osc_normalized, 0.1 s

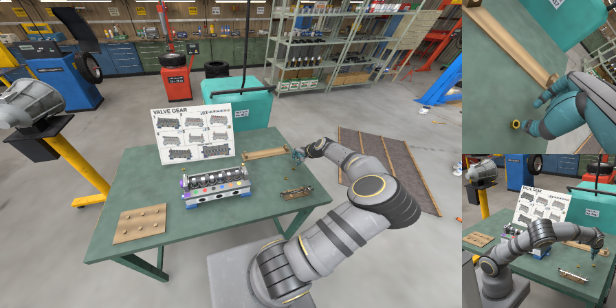R 468 -323 67, 0 1 -100, 100 -7 0, 13, tips 13 21 105, 13 58 105, 6 36 62. Base. Camera 19 137 652, 70 -18 -70, -24 -97 0

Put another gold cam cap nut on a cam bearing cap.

[0.000, 0.000, 0.000, 0.000, 0.000, 0.000, 0.69, 0.000, 0.000, 0.000, 0.000, 0.000, 0.000, 0.000, 0.000, 0.000, 0.000, 0.000, 0.000]
